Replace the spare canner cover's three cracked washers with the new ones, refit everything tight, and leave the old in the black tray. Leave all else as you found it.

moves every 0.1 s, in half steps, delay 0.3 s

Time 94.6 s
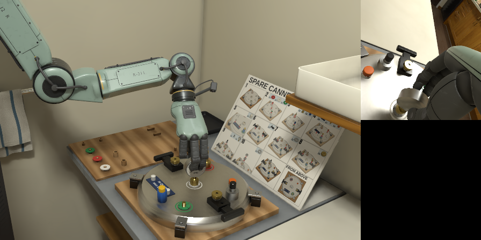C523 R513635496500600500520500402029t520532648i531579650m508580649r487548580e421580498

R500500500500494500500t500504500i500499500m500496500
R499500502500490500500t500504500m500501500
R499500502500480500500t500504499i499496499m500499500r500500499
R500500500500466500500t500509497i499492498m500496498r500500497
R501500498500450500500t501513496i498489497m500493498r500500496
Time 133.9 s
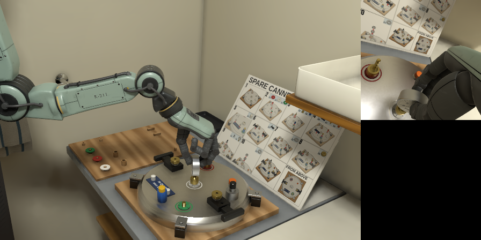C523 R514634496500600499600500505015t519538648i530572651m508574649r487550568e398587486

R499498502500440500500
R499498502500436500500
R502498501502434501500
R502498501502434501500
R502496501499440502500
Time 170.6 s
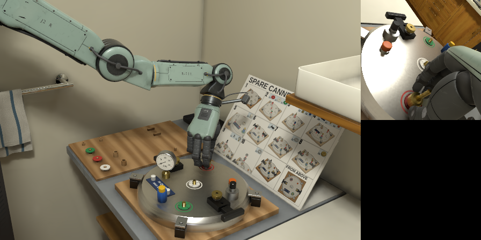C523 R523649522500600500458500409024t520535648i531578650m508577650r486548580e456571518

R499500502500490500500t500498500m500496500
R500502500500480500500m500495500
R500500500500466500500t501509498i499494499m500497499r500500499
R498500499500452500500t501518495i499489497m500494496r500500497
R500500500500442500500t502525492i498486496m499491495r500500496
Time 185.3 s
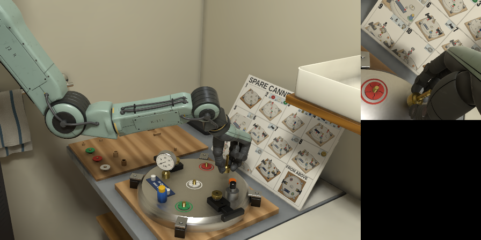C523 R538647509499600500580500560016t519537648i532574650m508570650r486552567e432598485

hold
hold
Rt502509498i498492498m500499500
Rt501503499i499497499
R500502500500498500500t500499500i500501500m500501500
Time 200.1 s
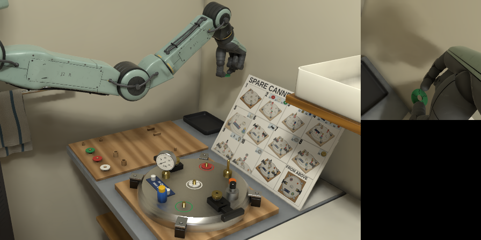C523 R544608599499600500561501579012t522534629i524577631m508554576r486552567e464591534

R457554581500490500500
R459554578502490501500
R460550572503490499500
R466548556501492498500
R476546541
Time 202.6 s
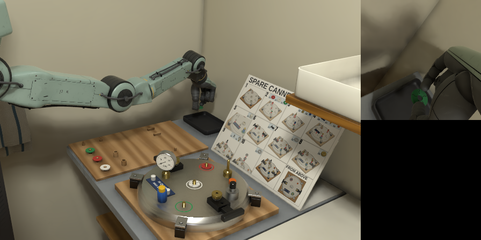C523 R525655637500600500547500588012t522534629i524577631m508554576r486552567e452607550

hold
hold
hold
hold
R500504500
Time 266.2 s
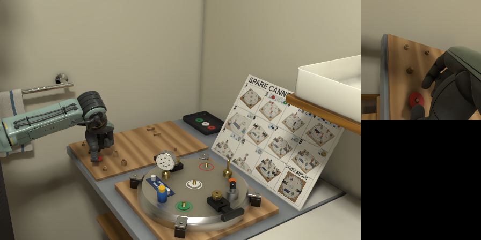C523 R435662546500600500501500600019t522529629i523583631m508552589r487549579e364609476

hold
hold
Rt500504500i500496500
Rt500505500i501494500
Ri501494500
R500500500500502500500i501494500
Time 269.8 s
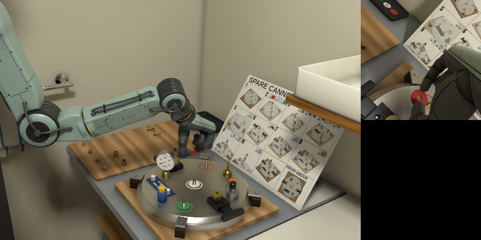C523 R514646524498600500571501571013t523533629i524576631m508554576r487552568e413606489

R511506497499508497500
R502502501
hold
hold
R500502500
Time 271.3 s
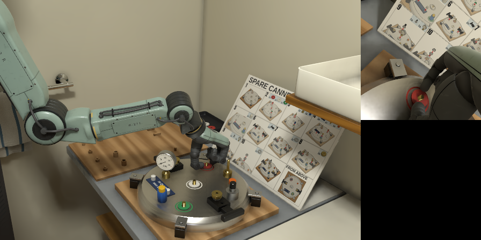C523 R525655521500600500585500553013t523533629i524576631m508554576r487552568e417605489

hold
Ri500496498r500500499
Rt500501499i500499499r500500499
Rt500499500i500501500r500500501
Rr500500501
R500500500500498500500t500498500i500501500
R500496500t500497500i500505500m500499505r500498504
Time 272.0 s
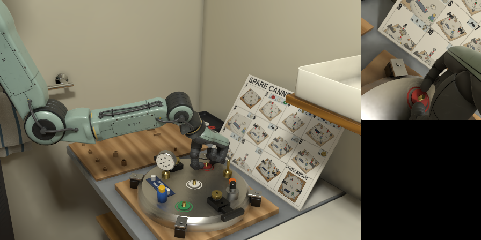C523 R525655521500600500585500553013t523533629i523576631m508554576r487552567e417605489

R500492500t500494500i499508500m500500507r500497507
R500480500t500493500i499508499m500500507r500498508
R500468500t499496499m500500507r500499506
R500458500m500499506r500500504
R500458500500502500500t500501500i500501500
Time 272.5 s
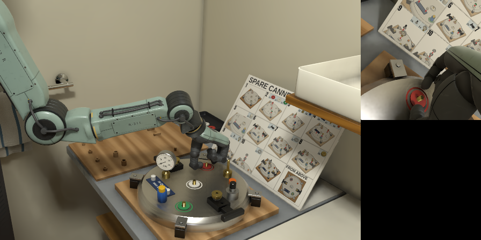C523 R525654521500600500584500554021t523528629i523583631m508554582r487549574e417605489

R500466500r500500501
R500478500
R500488500
Rm500500501
hold
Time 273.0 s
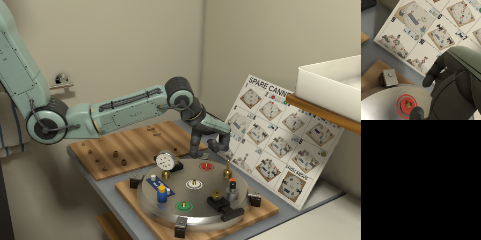C523 R525645521500600500585500553025t522526629i522587630m508553589r487549579e418604490

hold
Rt500499501i500501503
Rt500494509i500509512m499501513
Rt500480518i502523519m498515539
Rt500469517i505530515m499551555
Rt499471508i506525505m501566542
Rt497482500i506511499m502546517
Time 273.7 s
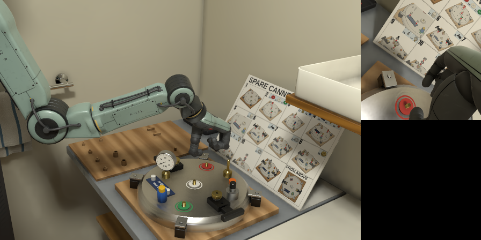C523 R525643521500600500585500553028t522524632i522590636m508552594r487549579e419604490

Ri504504499m501527502
hold
Ri501504499m500507499
hold
R502498496500496500500t500507501i500497500m500497499
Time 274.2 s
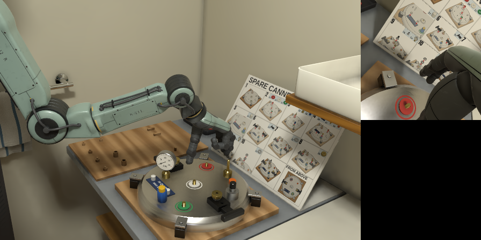C523 R525643521500600500585500553113t520488648i530621650m508619651r487549579e419604490

R509492491500488500500t500511501i500493500m500493500
R522484480500478500500t500512501i500491500m500491500
R537474468500462500500t500511500i500492499m500490500
R546470461499452502500t500510500i500492499m500490500
R549472458500448500500t500511500i500491500m500489501
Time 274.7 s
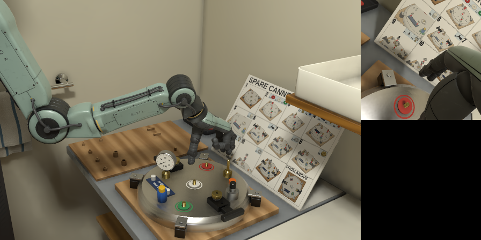C523 R526643520500600500582500557107t520494649i530619651m508622649r487549579e420604489

R543478462500454500500t500511500i500490500m500489500
R528488472500468500500t500511500i500490500m500489500
R515496485500482500500t500509500i500490500m500490500
Rt500509500i500490500m500490500
Rt500508500i500489500m500490500
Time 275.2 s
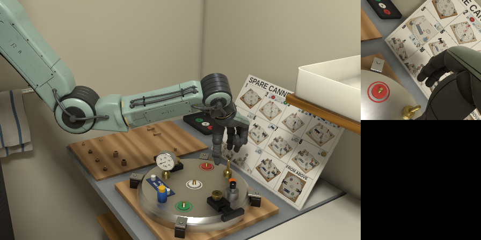C523 R537636510500600500552500585073t520512649i530604650m508605650r487549579e441592484

R500498500t500509500i500489500m500489500
Rt500507500i500495500m500495500
Rt500503500i500495500m500495500
Rt500500499i500499500m500499500
R500502500t500504499i500496499m500496499r500500499
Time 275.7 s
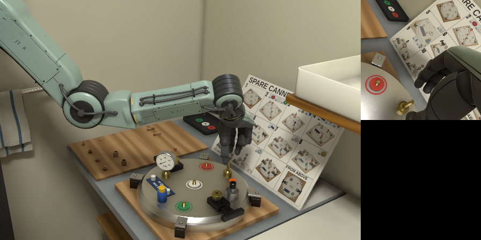C523 R539636508500600500545500589042t520526649i530587650m508588650r487549579e445589482

R500506500500498500500t500501500i500499500m500499500r500500501
R499512502
R499524502t500503500i500498500m500498500r500500498
R500534500t500501500i500499500m500499500r500499500
R500538500t500499500r500500501
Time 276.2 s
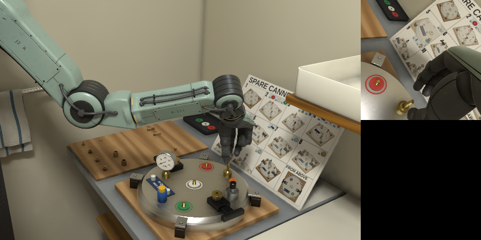C523 R539636508500600500545500589032t520531648i530581650m508583649r487549579e445589482

R500538500i500501500
R500536500
R500532500
R500522500
R497512501
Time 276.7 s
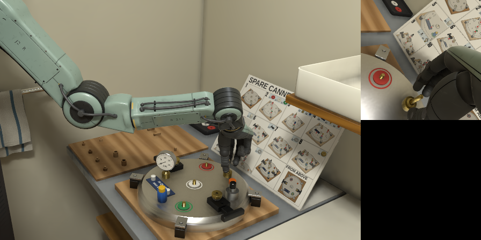C523 R539645508500600500544500590031t520531649i530581650m508582650r487548580e445589482

hold
R500500500
hold
R500500500
Rt500501500i500499500m500499500
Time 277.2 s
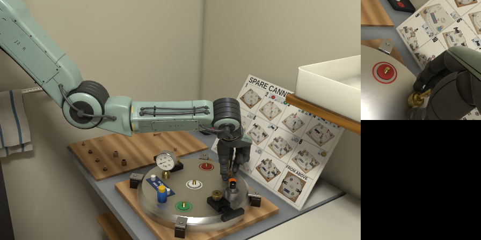C523 R539650508500600500544500590032t520530649i530581650m508582650r487549580e445590482

Rt500505500i500496500m500495500
Ri500496500
Rt500504500i500495500m500495500
R500500500500498500500t500504500i500495500m500495500
Ri500495500m500495500
Rt500499500i500501500m500495500
R500500500500498500500m500495500
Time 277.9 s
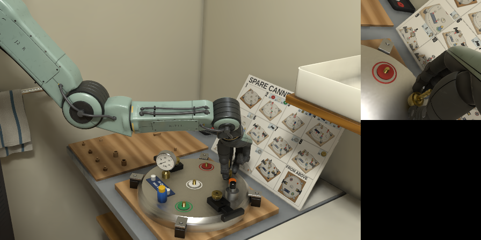C523 R539650508500600500544500590023t520535649i530577650m508577650r487549580e445589482

Rt500504499i500497499m500499499r500500499
Rt500511498i500493499m500499499r500500497
Rr500500496
R500496500500498500500t501510498m500497499r500500496
R500492500t502511497i498493498m500496498r500500497
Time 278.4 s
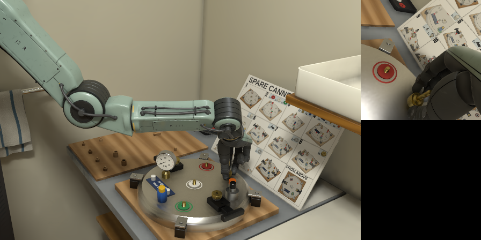C523 R539650508500600500543500590020t520535649i531576650m508571650r487549580e445589482

R496484503500494500500m500495498r500500497
R493476505500486500500t502511497i498492497r500500497
R487472511501472498500m500496498r500501497
R482474517500458500500t502512496r500501497
R473484524499446502500t502514496i499491497m500495498r500501497
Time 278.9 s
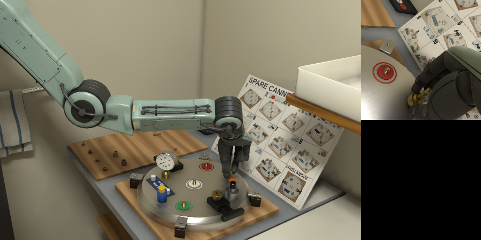C523 R539649509500600500541500591016t519538648i531575651m508571649r487549574e446589482

R468492531499436502500t503516495i498490497r500501497
R464498533502432501500i498490497
R465500531502432501500r500501498
R467504528499440502500t502515496r500501499
R472504524499450502500
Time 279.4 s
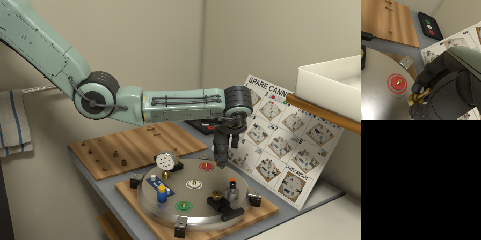C523 R533644514501600499499501600016t519538648i531575650m508571649r487550569e452583484

R479504518499466502500
R487502511499478502500
R493502505
hold
hold
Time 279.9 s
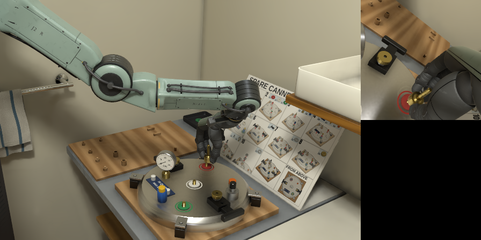C523 R525645521500600500450500587016t520538648i531575650m508571649r487551567e460574491

hold
R501500498501500503500
R501502498
R503506499500500504500
R503510499502500505500
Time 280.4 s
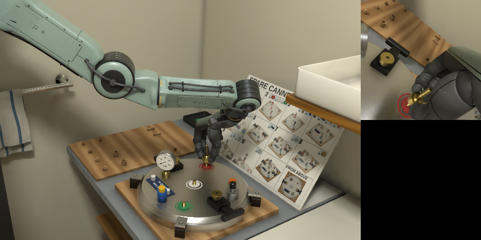C523 R524645522500600500447500585016t520538648i531575650m508571649r487551567e461573491

R503510499501500503500
R501514498
R498512499
R500508500500500500500
hold
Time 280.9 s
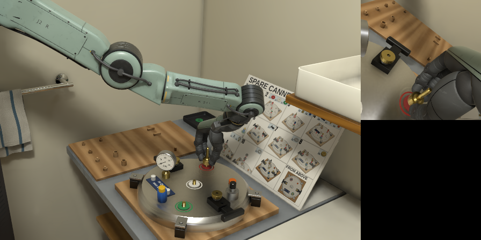C523 R525648521496600501446497584016t520538648i531575650m508571649r487551567e466567491

hold
hold
R500502500500506500500t503516495i498488496
R500502500500514500500
R499502497500524500500
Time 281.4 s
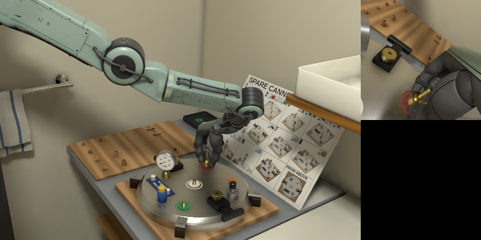C523 R525649521496600501446497584015t519538648i531575650m508571649r487551567e467564491

R499502497500534500500
R499502497500544500500
R499502497500552500500
R497502496500556500500
R496502498501560498500
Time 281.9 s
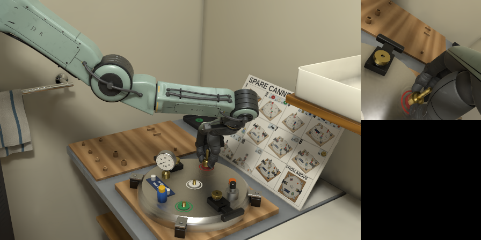C523 R525649521496600501466498594015t520538648i531575650m508571649r487551567e460574489

R496502498499566497500
R496502498498570499500
R496502498498574499500
R496502498498576499500
R496502498498574499500
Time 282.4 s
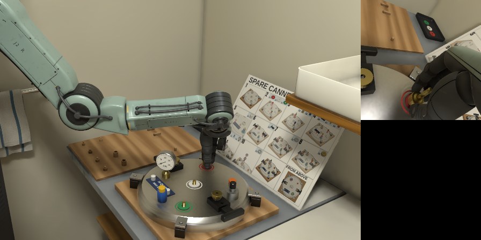C523 R525649521498600502522498598015t519539648i531575650m508571649r487551567e441592486

R496502500498570499500
R496502500498566499500
R496502500498564499500
R496500500498562499500
R496500500498560499500
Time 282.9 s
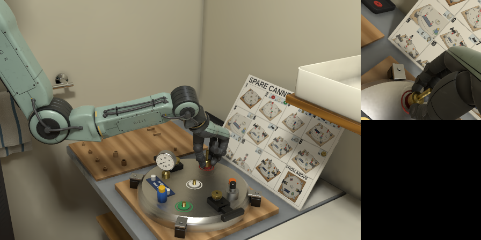C523 R524649520499600502578499562015t519539648i531575650m508571649r487551567e421603488

R497502501497560501500
R497502501497560501500
R496500503497560501500
R496500503497562501500
R496502503499562502500
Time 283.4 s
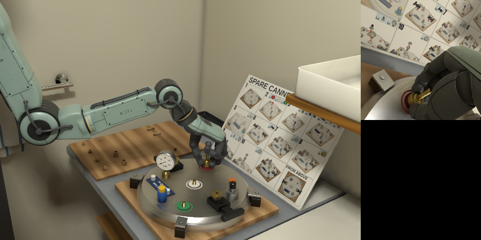C523 R524649520500600501600500509015t520538648i531575650m508571649r487551567e412606492

R496502503499566502500
R496500503499568502500
R498502504499570502500
R498502504499576502500
R498502504499580502500
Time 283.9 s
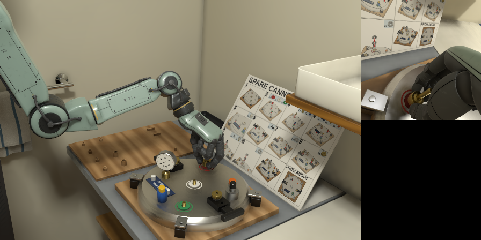C523 R523649521500600500587500450015t520539648i531575650m508571649r487551567e415605498

R498502504499580502500
R498502504499580502500
R501500503499574502500
R501500503501566503500
R501502503502562501500
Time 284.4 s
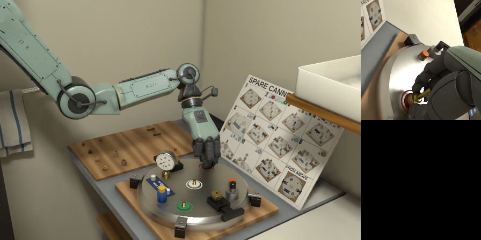C523 R523649521501600500531500405015t520538648i531575650m508570649r487551567e430596509

R501500503500556500500t503515496i497487496
R501500503502550501500
R502502501502542501500
R500500500502532501500
R500500500500520500500
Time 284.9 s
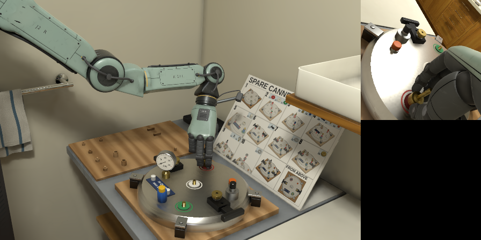C523 R523649522500600499471500404015t520538648i531575650m508570649r487551567e449579517

hold
R499500502
R499500502502500501500
hold
hold
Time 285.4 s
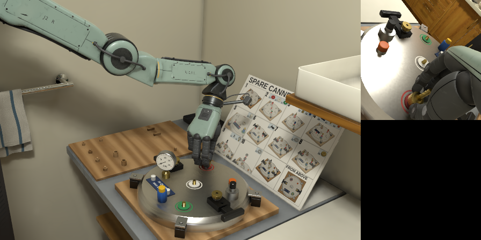C523 R523649522500600499452500412015t520538648i531575650m508570649r487551567e459567519

R500502500500498500500t501508498i499493498m500498499
Rt500499500i500499500m500499500
R500502500500496500500i500501500m500501500
R500502500500490500500
R500502500500478500500t500499500i500501500m500502500
